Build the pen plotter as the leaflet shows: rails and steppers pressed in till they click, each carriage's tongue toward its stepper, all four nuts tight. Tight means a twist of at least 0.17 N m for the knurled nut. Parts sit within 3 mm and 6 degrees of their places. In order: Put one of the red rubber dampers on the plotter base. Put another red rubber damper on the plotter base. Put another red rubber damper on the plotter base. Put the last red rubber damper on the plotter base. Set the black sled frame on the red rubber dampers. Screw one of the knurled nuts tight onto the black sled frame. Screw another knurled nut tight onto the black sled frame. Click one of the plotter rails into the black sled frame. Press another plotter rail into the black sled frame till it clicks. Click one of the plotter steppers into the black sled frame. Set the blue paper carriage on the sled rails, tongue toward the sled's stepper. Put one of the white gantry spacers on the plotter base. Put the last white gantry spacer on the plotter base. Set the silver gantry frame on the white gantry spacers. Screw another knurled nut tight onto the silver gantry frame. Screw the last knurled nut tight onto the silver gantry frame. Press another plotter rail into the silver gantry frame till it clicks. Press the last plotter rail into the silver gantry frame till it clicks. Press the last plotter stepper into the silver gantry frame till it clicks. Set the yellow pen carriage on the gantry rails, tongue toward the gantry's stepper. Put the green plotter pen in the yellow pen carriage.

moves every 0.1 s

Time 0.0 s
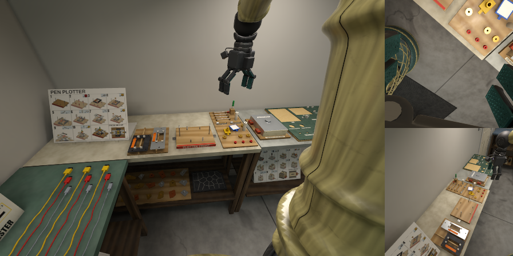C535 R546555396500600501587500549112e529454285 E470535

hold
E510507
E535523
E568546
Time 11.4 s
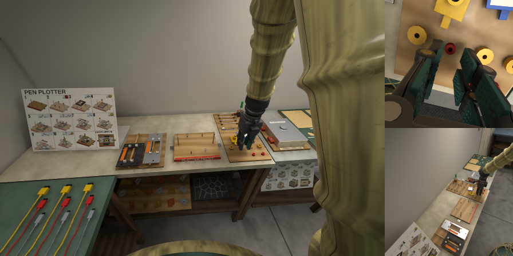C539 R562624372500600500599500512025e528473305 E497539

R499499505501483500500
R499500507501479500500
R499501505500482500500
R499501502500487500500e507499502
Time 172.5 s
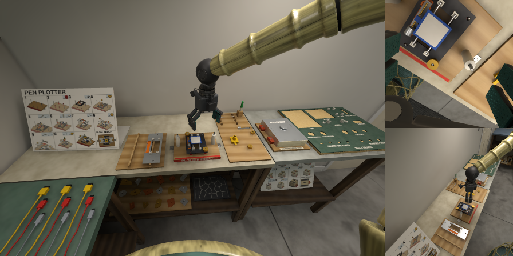C539 R512602381500600500587500550112e597487318 E497539

R437513494500470500500e463515530
R438515494500469500500e462518531
R440516494500469501500e463519530
R442517494500469501500e463521528
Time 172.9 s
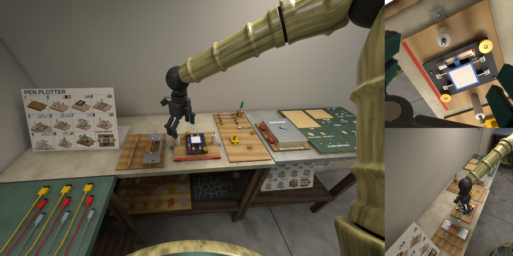C539 R486608379501600500555500583112e580494331 E497539

R443518494500469501500e462523526
R447521495500470501500e464524524
R453523495500472501500e467525523
R464524496501476501500e474524519
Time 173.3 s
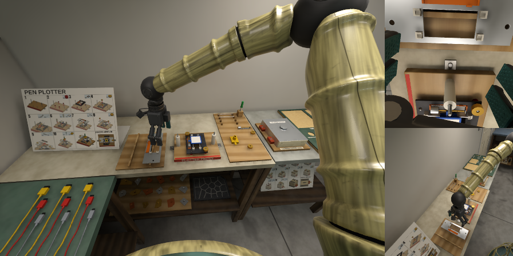C539 R465615377501600500518500598112e564505342 E497539

R474523498501480501500
R485519499500488501500
R494514499500495501500
R499508499
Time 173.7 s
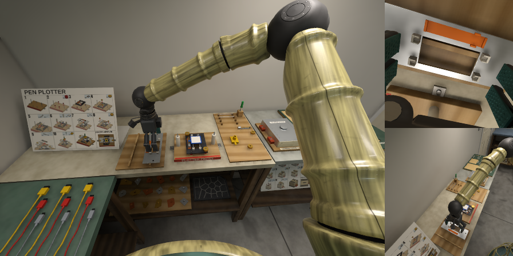C539 R455624376500600500493500600112e558511347 E497539

hold
hold
R500505500
R500511500
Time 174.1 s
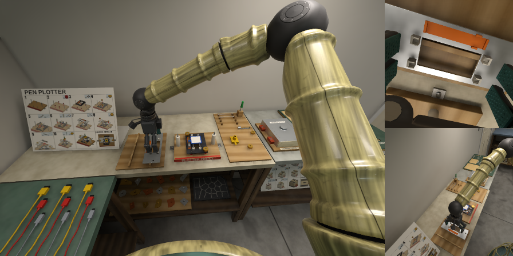C539 R455626376500600500493500600112e558512347 E497539

R500513500
R500511500
R500507500
hold
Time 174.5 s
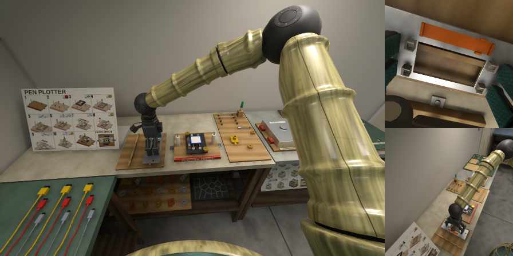C539 R455630376500600500493500600112e556513348 E497539

hold
hold
R500500499500500500460
R500500500500500500460
R500500500500500500460e502502502
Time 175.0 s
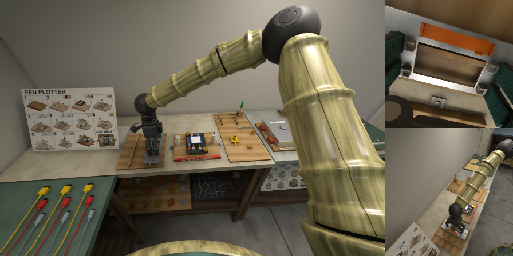C539 R455630376500600500493500600103e556513348 E497539

R500500500500500500490e502503502
R500500500500500500490
R500500500500500500490
hold
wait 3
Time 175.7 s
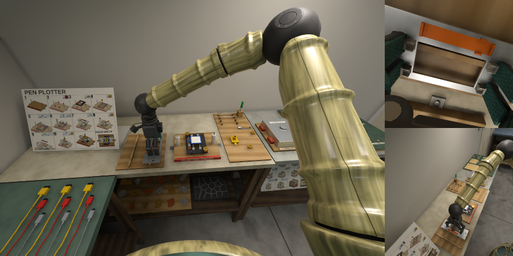C539 R455631376500600500493500600103e557514349 E497539

R500494499500502500500
R500486499500506500500
R504471500500513500500
R511459501500522500500e512473482
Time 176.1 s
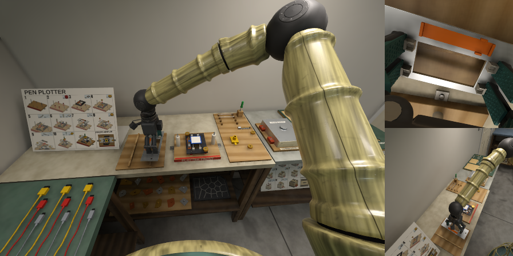C539 R456624376500600500503500600103e558509345 E497539

R524456503500533500500e520467477
R536463504500541500500e524465473
R545474505499543500500e527468472
R549485504499540499500e526474474
